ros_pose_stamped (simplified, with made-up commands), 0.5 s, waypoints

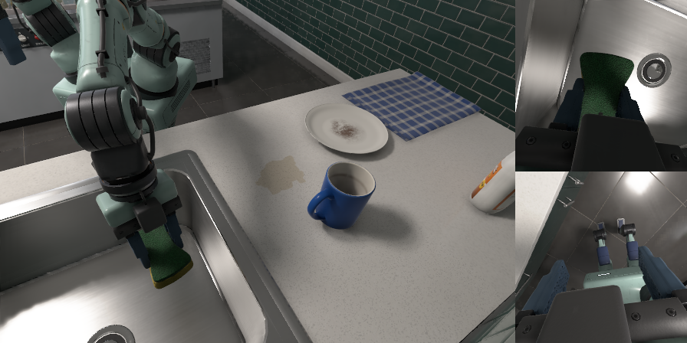R 292 58 1082, 0 0 -100, 0 -100 0, 94. L 479 459 910, 15 21 -97, 81 -59 -1, 44. Camera 671 640 1335, -69 -13 -71, -26 96 7
right_pose: {position: {x: 0.2918, y: 0.0579, z: 1.0820}, orientation: {x: -1.000, y: 0.000, z: 0.000, w: 0.000}}
right_gripper: {position: 0.0940}
left_pose: {position: {x: 0.4790, y: 0.4591, z: 0.9105}, orientation: {x: -0.884, y: -0.449, z: -0.113, w: 0.060}}
left_gripper: {position: 0.0435}

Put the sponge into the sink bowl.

right_pose: {position: {x: 0.2916, y: 0.0579, z: 1.0820}, orientation: {x: -1.000, y: 0.000, z: 0.000, w: 0.000}}
left_pose: {position: {x: 0.4826, y: 0.4565, z: 0.7876}, orientation: {x: -0.885, y: -0.447, z: -0.116, w: 0.061}}
left_gripper: {position: 0.0414}
